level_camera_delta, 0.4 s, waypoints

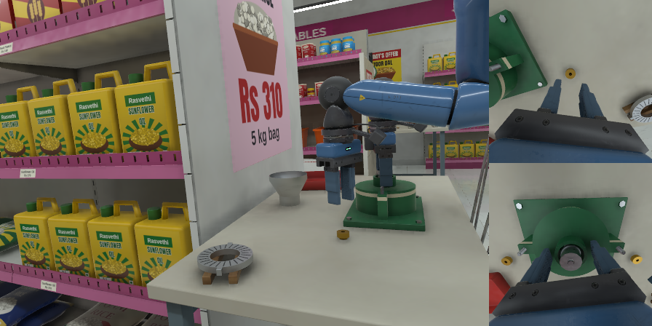R 353 204 892, 0 100 0, -27 0 -96, 75. L 197 202 743, 0 100 0, -81 0 -58, 36. Base. Camera 1140, -1 14 99, 100 9 0

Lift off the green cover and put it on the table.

R500500500500500500469 L500499500500500500495 B500500500
